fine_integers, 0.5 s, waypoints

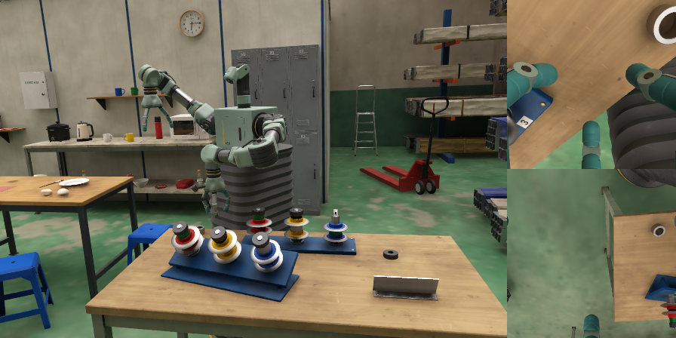R 373 -257 462, 0 0 -100, 0 100 0, 142, tips 0 -82 147, 71 41 147, -71 41 147. L 354 151 124, -1 1 -100, 30 -95 -1, 67, tips 0 41 147, 36 -20 146, -36 -21 146. Base. Camera 1341 1415 647, -68 -70 -21, -71 70 -5
37327,-25745,46216,-34,-31413,-1,14210,0,-8183,14668,7071,4081,14674,-7070,4080,14674,35447,15077,12389,-31002,-4704,78,6665,0,4148,14685,3570,-2049,14638,-3563,-2094,14645,0,0,0

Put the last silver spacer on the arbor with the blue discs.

37310,-25900,46190,-33,-31426,-14,14210,0,-8180,14669,7068,4079,14675,-7068,4079,14675,37268,4397,5754,-31081,-4539,11,6630,0,4169,14682,3589,-2070,14632,-3529,-2085,14640,-26,11,0
